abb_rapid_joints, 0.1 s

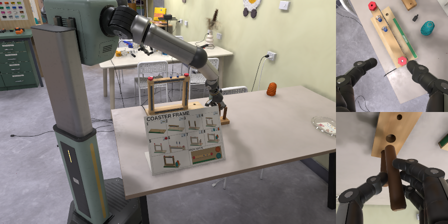R joints 49 52 -81 60 -28 -17 12, 642 -510 867, 48 -14 -87, 28 96 0, 16, tips 0 -14 143, 23 10 144, 0 19 147, -23 10 144. L joints 127 15 -120 125 -39 -8 -148, 469 -65 1222, 34 -38 -86, -93 -29 -23, 48, tips 0 33 145, 23 -103 129, 0 -32 147, -23 -103 129. Torso joints 929. Base. Camera -698 -935 1594, 74 46 -49, 53 -85 1
T_ROB_R: MoveAbsJ [49.3,52.3,-80.7,59.9,-27.7,-17.4,12.4], vmax, fine, tool0;
T_ROB_R: g_MoveTo 15.7;
T_ROB_R: Set_thumb [0.0,-14.4,143.4];
T_ROB_R: Set_index [23.0,10.0,144.3];
T_ROB_R: Set_middle [0.0,19.0,147.1];
T_ROB_R: Set_ring [-23.0,9.6,144.3];
T_ROB_L: MoveAbsJ [126.9,14.6,-119.8,124.6,-38.5,-7.6,-147.7], vmax, fine, tool0;
T_ROB_L: g_MoveTo 47.8;
T_ROB_L: Set_thumb [0.0,33.5,145.0];
T_ROB_L: Set_index [23.0,-102.5,129.0];
T_ROB_L: Set_middle [0.0,-32.0,146.8];
T_ROB_L: Set_ring [-23.0,-102.8,128.9];
Set_torso [929.5];
Set_base [0.0,0.0,0.0];

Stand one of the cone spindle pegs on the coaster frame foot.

T_ROB_R: MoveAbsJ [49.8,51.2,-80.4,60.4,-28.5,-18.6,12.6], vmax, fine, tool0;
T_ROB_R: g_MoveTo 1.3;
T_ROB_R: Set_thumb [0.0,-7.3,140.8];
T_ROB_R: Set_index [23.0,10.6,144.2];
T_ROB_R: Set_middle [0.0,7.2,143.0];
T_ROB_R: Set_ring [-23.0,10.2,144.2];
T_ROB_L: MoveAbsJ [126.9,14.6,-119.8,124.7,-38.5,-7.7,-147.7], vmax, fine, tool0;
T_ROB_L: Set_thumb [0.0,34.1,145.3];
T_ROB_L: Set_index [23.0,-102.1,129.7];
T_ROB_L: Set_middle [0.0,-31.9,146.9];
T_ROB_L: Set_ring [-23.0,-103.0,129.4];
Set_base [-0.1,0.0,0.0];
